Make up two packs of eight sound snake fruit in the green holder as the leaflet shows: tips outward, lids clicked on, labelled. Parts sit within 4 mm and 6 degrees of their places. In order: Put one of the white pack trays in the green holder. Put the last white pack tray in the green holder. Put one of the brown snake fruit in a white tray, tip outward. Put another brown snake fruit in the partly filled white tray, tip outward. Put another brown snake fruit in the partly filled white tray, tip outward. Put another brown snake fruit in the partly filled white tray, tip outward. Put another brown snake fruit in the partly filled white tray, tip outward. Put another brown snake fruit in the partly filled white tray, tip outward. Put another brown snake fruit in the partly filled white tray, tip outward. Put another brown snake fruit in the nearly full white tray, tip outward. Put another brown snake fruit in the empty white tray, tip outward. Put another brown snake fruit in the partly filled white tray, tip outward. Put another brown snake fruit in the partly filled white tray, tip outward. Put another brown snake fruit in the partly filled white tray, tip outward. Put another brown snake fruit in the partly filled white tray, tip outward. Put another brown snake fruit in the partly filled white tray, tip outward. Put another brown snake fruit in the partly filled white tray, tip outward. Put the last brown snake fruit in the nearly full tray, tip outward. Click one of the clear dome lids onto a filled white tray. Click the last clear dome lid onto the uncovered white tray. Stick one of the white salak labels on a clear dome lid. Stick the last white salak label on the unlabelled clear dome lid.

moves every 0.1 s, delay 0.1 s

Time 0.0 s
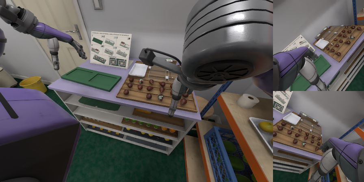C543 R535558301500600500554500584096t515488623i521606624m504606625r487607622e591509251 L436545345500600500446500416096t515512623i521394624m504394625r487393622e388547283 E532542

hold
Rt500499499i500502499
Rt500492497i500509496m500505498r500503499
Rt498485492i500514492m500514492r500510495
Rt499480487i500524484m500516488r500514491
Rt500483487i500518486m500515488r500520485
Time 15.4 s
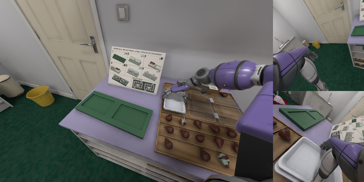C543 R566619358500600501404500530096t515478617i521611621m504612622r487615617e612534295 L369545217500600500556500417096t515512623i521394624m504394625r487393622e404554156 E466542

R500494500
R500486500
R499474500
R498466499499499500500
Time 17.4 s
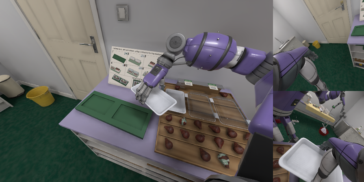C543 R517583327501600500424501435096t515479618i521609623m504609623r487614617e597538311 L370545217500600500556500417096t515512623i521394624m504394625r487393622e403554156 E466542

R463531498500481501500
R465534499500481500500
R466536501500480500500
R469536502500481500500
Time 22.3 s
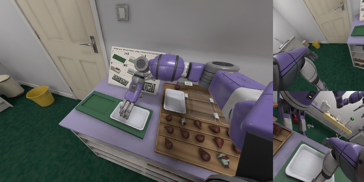C543 R504604332500600501443501418096t515466609i521627609m504628611r487628607e582548320 L369545217500600500556500417096t515512623i521394624m504394625r487393622e403554156 E466542

R533500514500519500500
R533500513500520500500
R533500513500520500500
R533501514500519500500
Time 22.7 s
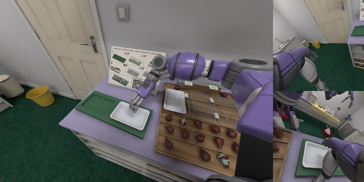C543 R519604338500600500421500438096t515466609i521627609m504628611r487628607e595543312 L370545217500600500556500417096t515512623i521394624m504394625r487393622e403554156 E466542

R533502514500519500500
R533502514500520500500
R534502514500520500500
R533502513500519500500
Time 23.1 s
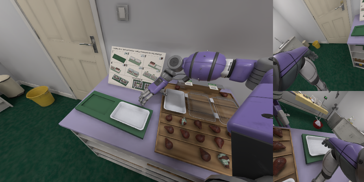C543 R533604344500600500407500463096t515466609i521627609m504628611r487628607e604538304 L370545217500600500556500417096t515512623i521394624m504394625r487393622e403554156 E466542

R534503513500519500500
R533504514500519500500
R533505514500520500500
R532505514501520500500
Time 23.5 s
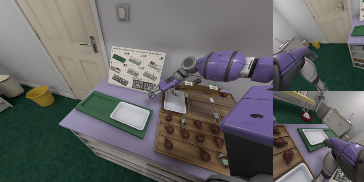C543 R547606349500600500400500492096t515466609i521627609m504628611r487628607e610532297 L370545217500600500556500417096t515512623i521394624m504394625r487393622e403554156 E466542

R532505513501519499500
R532505513500519500500
R528505511500517500500e506498491
R521504509500513500500e504498493
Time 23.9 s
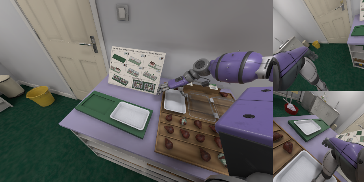C543 R561608355500600500402500520096t515466609i521627609m504628611r487628607e613529292 L370545217500600500556500417096t515512623i521394624m504394625r487393622e403554156 E466542

R513502506501508500500e502499497
R506501502
hold
hold
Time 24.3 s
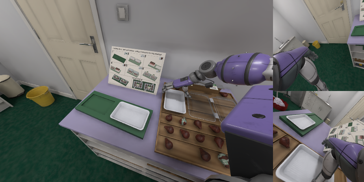C543 R566609357500600501405500530096t515466609i521627609m504628611r487628607e614529291 L370545217500600500556500417096t515512623i521394624m504394625r487393622e403554156 E466542

hold
R502512501
R505522502
R504524502
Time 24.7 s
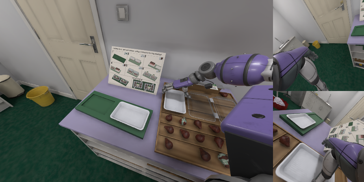C543 R567613357500600500405500530096t515466609i521627609m504628611r487628607e613530293 L370545217500600500556500417096t515512623i521394624m504394625r487393622e403554156 E466542

R503519502
R501516500
R501514500
R500508500
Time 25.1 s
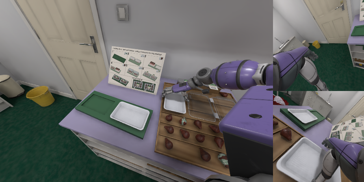C543 R567621358500600501405500530096t515466609i521627609m504628611r487628607e611533295 L370545217500600500556500417096t515512623i521394624m504394625r487393622e403554156 E466542

hold
hold
Rt500503503i500498502m500497503r500497502
R500500500t500505504i500496503m500495504r500495504
Rt500505504i500496504m500495504r500495504
